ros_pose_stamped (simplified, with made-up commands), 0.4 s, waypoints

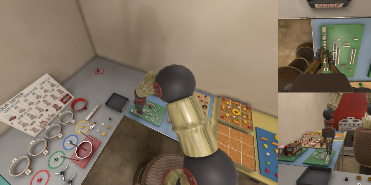R 465 285 71, 0 -1 -100, 97 -23 0, 6. Base. Camera 50 212 934, 57 12 -81, 21 -98 0
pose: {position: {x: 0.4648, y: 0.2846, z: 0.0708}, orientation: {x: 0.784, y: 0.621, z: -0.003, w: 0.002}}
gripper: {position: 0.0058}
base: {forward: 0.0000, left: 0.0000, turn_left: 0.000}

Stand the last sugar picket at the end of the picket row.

pose: {position: {x: 0.4640, y: 0.2840, z: 0.0681}, orientation: {x: 0.784, y: 0.621, z: -0.002, w: -0.002}}
gripper: {position: 0.0071}
base: {forward: 0.0001, left: 0.0000, turn_left: 0.000}
